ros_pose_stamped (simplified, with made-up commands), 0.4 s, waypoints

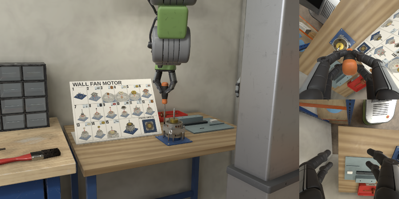R 380 -508 208, 0 1 -100, 5 100 1, 90, tips 18 -53 146, 18 53 147, -18 53 147, -18 -53 147. L 537 -112 234, -1 0 -100, 82 57 0, 7, tips 19 12 146, 18 -11 146, -18 -10 145, -18 12 146. Base. Camera -458 600 423, 83 -52 -19, -53 -85 1
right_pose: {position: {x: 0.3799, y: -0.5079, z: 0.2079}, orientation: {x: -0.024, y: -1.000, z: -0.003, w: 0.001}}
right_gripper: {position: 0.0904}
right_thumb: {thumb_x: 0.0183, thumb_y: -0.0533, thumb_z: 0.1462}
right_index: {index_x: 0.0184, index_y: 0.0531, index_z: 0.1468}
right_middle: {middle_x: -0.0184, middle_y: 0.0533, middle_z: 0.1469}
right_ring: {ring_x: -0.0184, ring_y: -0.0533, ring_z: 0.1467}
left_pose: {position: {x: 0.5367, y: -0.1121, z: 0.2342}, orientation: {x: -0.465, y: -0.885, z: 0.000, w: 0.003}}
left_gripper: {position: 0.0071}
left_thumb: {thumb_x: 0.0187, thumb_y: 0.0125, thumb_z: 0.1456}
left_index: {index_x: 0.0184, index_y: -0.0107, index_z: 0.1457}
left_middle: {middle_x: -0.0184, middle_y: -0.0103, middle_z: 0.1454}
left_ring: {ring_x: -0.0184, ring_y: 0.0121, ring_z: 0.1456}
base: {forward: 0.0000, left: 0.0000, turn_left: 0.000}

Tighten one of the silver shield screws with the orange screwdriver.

right_pose: {position: {x: 0.3800, y: -0.5078, z: 0.2079}, orientation: {x: -0.024, y: -1.000, z: -0.003, w: 0.001}}
right_gripper: {position: 0.0912}
right_thumb: {thumb_x: 0.0188, thumb_y: -0.0530, thumb_z: 0.1462}
right_index: {index_x: 0.0184, index_y: 0.0533, index_z: 0.1467}
right_middle: {middle_x: -0.0184, middle_y: 0.0542, middle_z: 0.1467}
right_ring: {ring_x: -0.0184, ring_y: -0.0535, ring_z: 0.1465}
left_pose: {position: {x: 0.5370, y: -0.1123, z: 0.2334}, orientation: {x: -0.670, y: -0.742, z: 0.001, w: 0.000}}
left_gripper: {position: 0.0000}
left_thumb: {thumb_x: 0.0176, thumb_y: 0.0026, thumb_z: 0.1412}
left_index: {index_x: 0.0214, index_y: 0.0063, index_z: 0.1377}
left_middle: {middle_x: -0.0154, middle_y: 0.0067, middle_z: 0.1379}
left_ring: {ring_x: -0.0154, ring_y: -0.0088, ring_z: 0.1348}
base: {forward: -0.0002, left: 0.0001, turn_left: 0.000}
